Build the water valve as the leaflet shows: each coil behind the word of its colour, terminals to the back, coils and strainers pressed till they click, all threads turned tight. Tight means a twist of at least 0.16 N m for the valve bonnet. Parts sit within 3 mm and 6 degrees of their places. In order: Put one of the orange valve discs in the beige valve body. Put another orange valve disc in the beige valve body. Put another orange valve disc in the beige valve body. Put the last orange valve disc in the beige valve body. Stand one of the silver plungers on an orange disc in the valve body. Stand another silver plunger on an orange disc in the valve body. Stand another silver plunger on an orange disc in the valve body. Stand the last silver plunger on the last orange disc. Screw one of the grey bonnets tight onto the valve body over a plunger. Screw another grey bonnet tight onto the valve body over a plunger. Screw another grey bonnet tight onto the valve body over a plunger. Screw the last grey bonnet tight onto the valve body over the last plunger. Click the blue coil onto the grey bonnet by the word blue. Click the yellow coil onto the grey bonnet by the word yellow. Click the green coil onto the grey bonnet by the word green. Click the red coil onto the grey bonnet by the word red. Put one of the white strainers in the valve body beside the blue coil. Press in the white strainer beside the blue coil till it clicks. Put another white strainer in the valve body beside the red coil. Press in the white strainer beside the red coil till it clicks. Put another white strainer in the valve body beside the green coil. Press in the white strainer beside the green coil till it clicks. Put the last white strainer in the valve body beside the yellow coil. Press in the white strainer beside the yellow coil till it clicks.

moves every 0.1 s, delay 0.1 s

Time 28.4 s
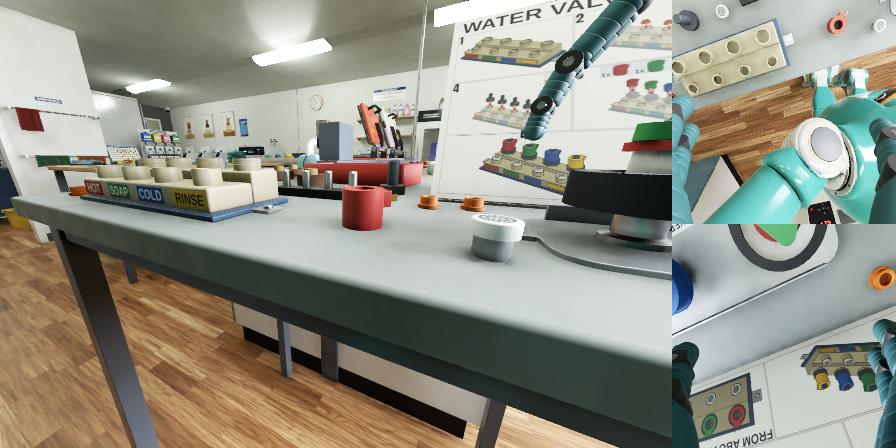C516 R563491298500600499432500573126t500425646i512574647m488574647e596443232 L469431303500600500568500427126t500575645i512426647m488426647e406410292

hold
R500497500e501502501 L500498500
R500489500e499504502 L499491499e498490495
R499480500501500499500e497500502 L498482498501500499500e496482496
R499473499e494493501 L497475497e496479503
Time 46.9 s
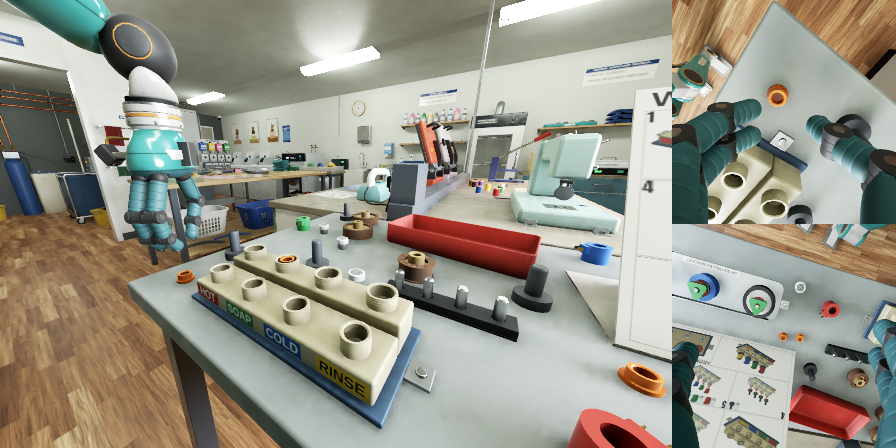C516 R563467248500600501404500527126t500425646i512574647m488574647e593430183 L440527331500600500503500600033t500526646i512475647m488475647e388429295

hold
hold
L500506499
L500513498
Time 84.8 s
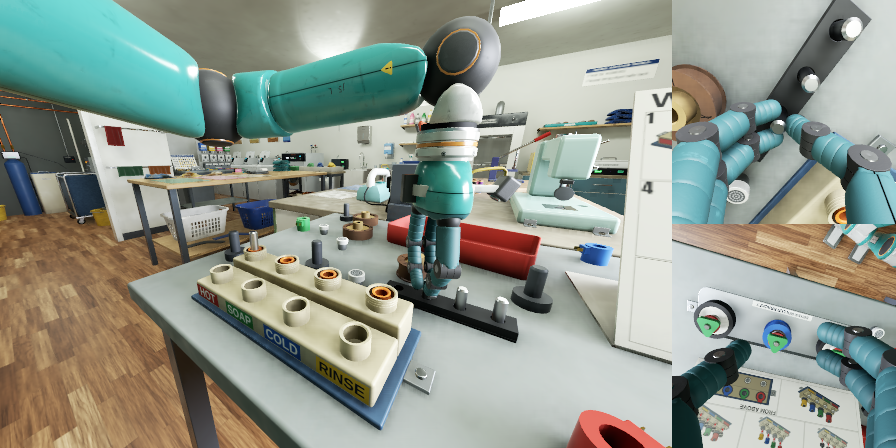C516 R594485216500600500404500527050t500466646i512533647m488533647e596444143 L529536312500600500493500400001t500509645i512490647m488492646e457483336

L500486500
L498478500
L493471501
L480466502
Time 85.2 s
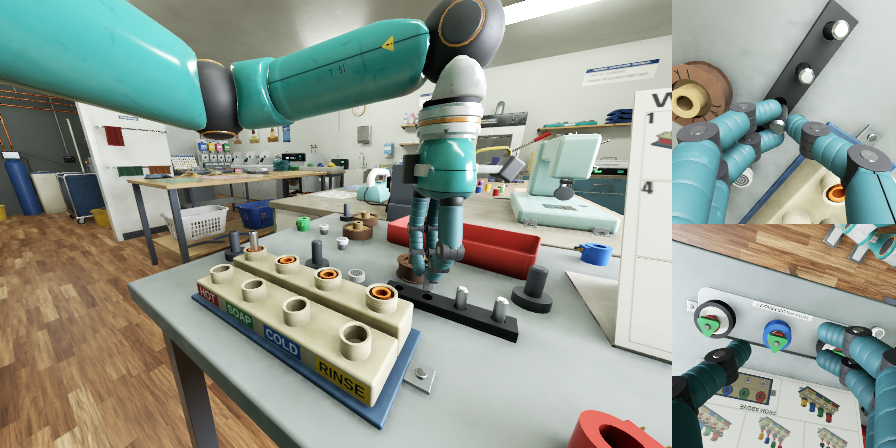C516 R594485216500600500404500527050t500466646i512533647m488533647e596444143 L528529313500600500493500400001t500509645i512490647m488493647e457480336

L465468503
L451478505
L442490507e439482498
L440497507e436480492
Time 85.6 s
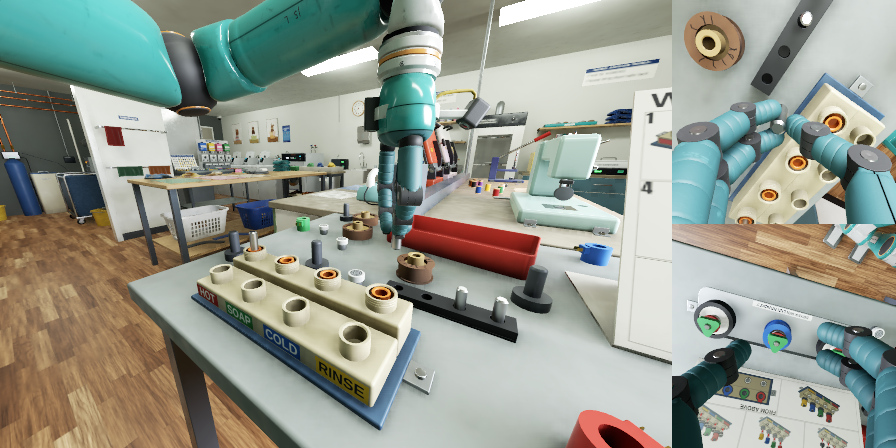C516 R594485216500600500404500527050t500466646i512533647m488533647e596444143 L518517314501600501493501400001t500509645i512490647m488493647e444472338

L444499506
L453501505
L463500504
L475500503
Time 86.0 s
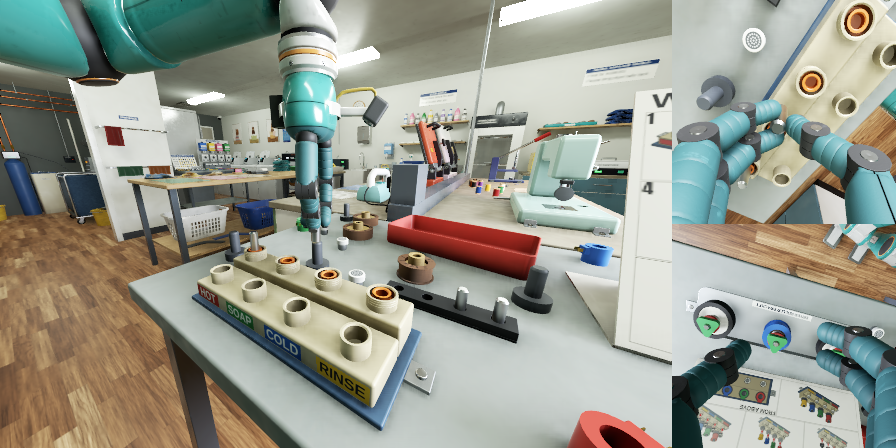C516 R594486216500600500404500527050t500466646i512533647m488533647e596444143 L493516317501600500494500400001t500509645i512490647m488493647e417463332

L484500502
L493499501500500501500
hold
hold
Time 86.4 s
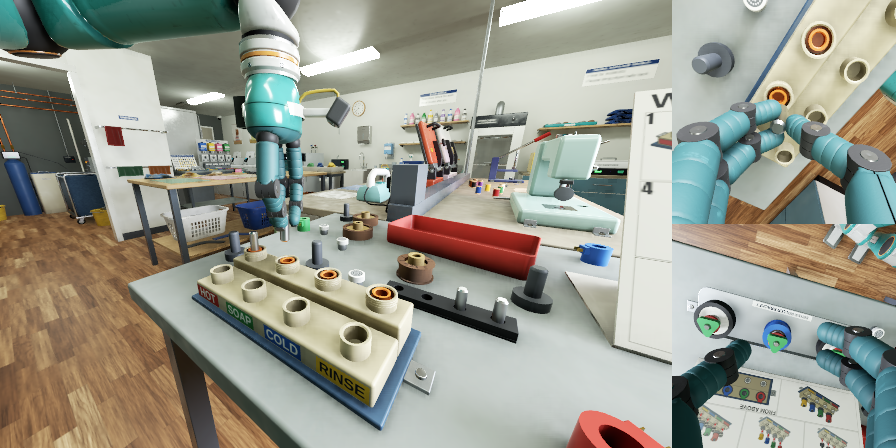C516 R594486216500600500404500527050t500466646i512533647m488533647e596444143 L483516318500600500494500400001t500509645i512490647m488493647e408458328

hold
L500506501t500497499i500505498m500501499
L499511502
L500513502
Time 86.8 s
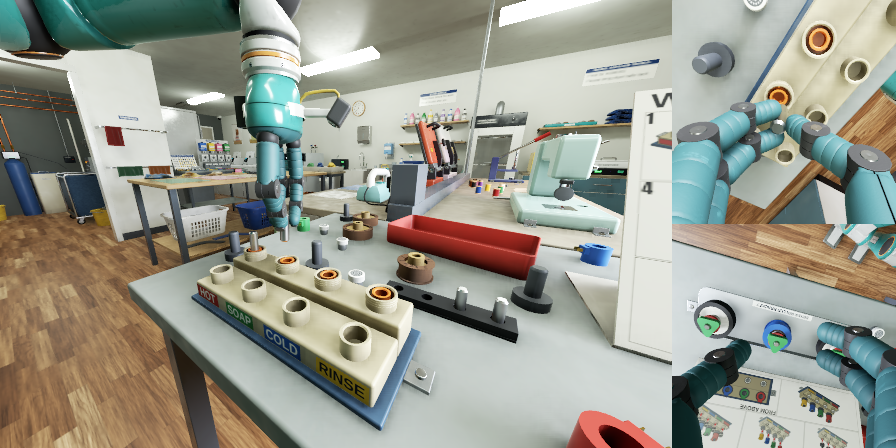C516 R594485216500600500404500527050t500466646i512533647m488533647e596444143 L483517318500600500494500400001t500509645i512490647m488493647e408459328

L500511501
L500510500
L500507499
L500505500
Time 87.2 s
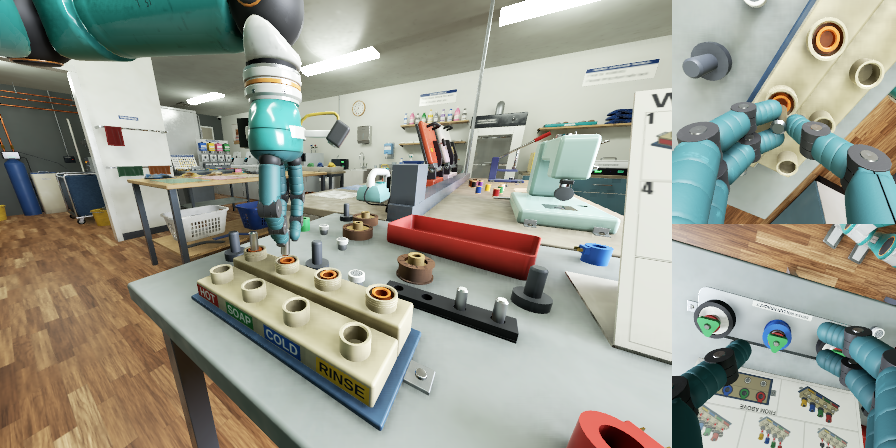C516 R594485216500600500404500527050t500466646i512533647m488533647e596444143 L482522319500600500494500400001t500509645i512490647m488493646e408461328

L500504500
L500504500
L500504500
L500503500
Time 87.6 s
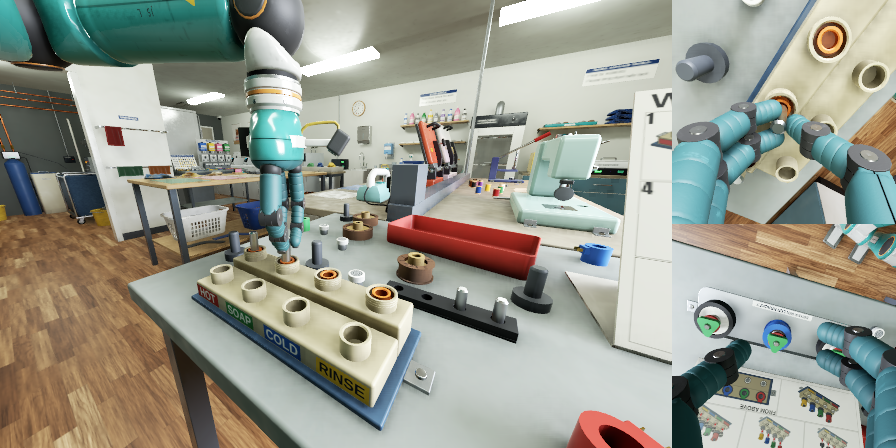C516 R594485216500600500404500527050t500466646i512533647m488533647e596444143 L483524318500600500494500400001t500509645i512490647m488493646e409461329

L500503500
hold
hold
hold
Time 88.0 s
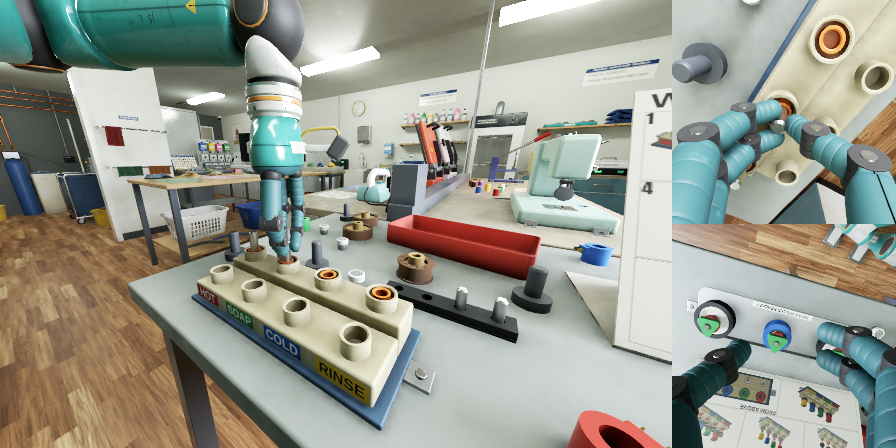C516 R594485216500600500404500527050t500466646i512533647m488533647e596444143 L483525318500600500494500400001t500509645i512490647m488493646e409462329

L500501500t500498499i500502499
L500502500t500499500i500501500m500500501
L500503500t500502500i500498500m500498500
L500503500t500503500i500497500m500497500
L500503500t500504500i500496500m500495500
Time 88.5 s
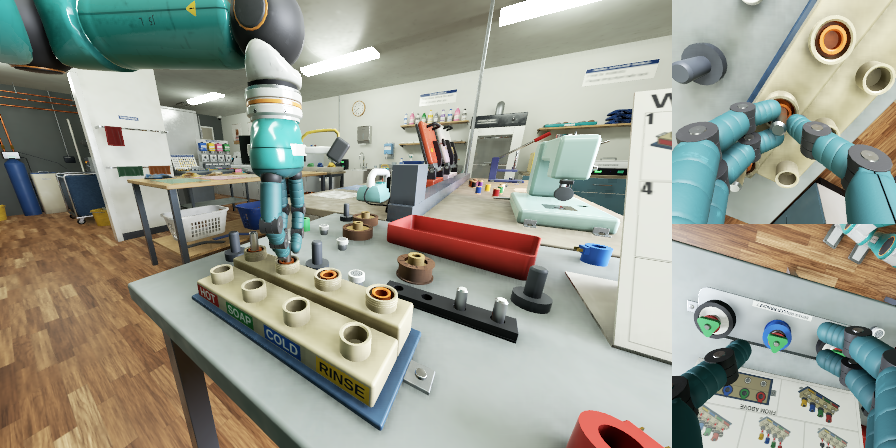C516 R594486216500600500404500527050t500466646i512533647m488533647e596444143 L483526318500600500494500400002t500511646i512489647m488493646e409462329

L500501500t500508500i500492500m500490500
L500496500m500491500
L500490500i500496500
L500483500
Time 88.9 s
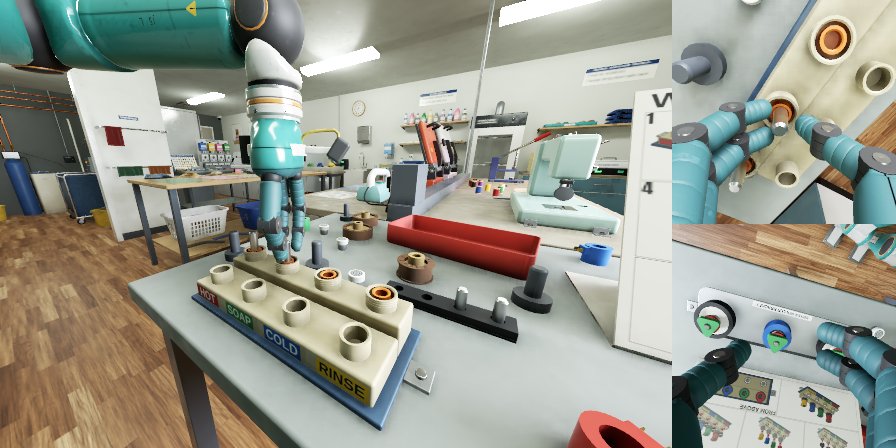C516 R594485216500600500404500527050t500466646i512533647m488533647e596444143 L483525318500600500494500400018t500518646i512482647m488484646e409462329

L502479500t500501500
L514486497
L529496494
L543501492e549522520
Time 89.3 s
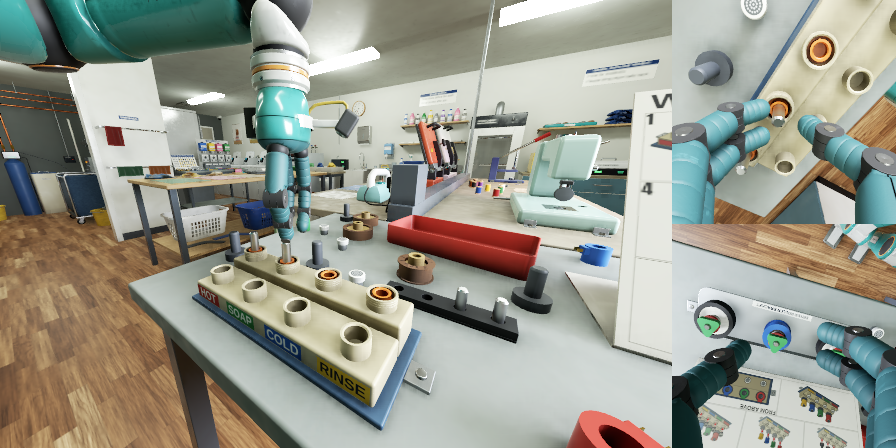C516 R594485216500600500404500527050t500466646i512533647m488533647e596444143 L487519318500600500494500400020t500519646i512482647m488482646e411462330

L553500490
L559500488500500499500
L562501487
L561501487
